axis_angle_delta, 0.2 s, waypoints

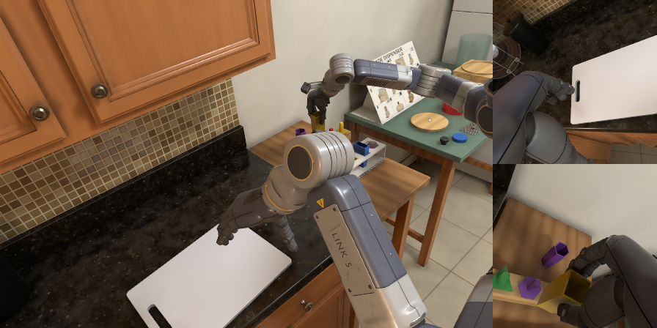R 569 -369 215, 0 -1 -100, 71 -70 1, 30, tips 15 22 125, 24 66 126, 6 67 125, -10 41 57, -22 41 51. L 496 274 337, 0 0 -100, -100 0 0, 96, tips 15 12 123, 21 -106 124, 4 -106 125, -13 -107 122, -28 -104 102. Base. Camera 291 616 795, 42 -69 -59, -90 -42 -15

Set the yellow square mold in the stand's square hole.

right position: -5.1 0.6 -0.4; rotation: 0.06 0.04 1.00 6.9; gripper: 1.5; thumb: 0.1 1.5 -0.3; index: -0.1 -0.9 -0.2; middle: 0.1 -0.5 -0.2; ring: -0.1 0.1 -0.1; little: 0.1 -0.1 0.1
left position: 0.0 0.1 -0.1; rotation: 0.20 -0.92 0.32 0.1
base: 0.0 0.0 0.0
